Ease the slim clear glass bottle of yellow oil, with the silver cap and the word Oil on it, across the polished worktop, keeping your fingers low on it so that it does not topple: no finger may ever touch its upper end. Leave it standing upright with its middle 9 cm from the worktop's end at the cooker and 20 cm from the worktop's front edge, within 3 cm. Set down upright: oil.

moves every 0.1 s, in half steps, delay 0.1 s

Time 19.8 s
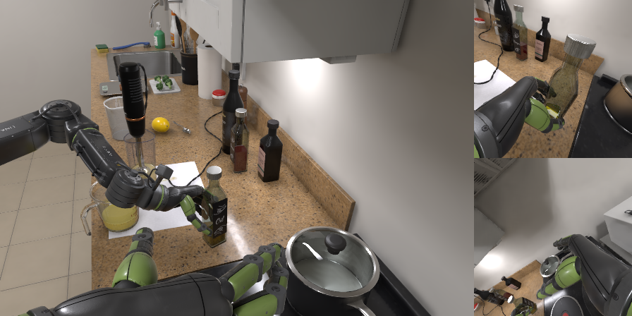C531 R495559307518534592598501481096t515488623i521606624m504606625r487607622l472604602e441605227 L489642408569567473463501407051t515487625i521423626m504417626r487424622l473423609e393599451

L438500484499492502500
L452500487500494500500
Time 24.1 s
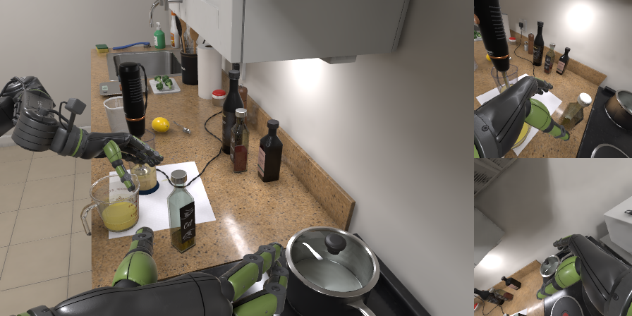C531 R495559307518534592598501481096t515488623i521606624m504606625r487607622l472604602e441605228 L453609411570567477469500405096t515511623i521396625m504395625r487395621l472396603e370588461

done
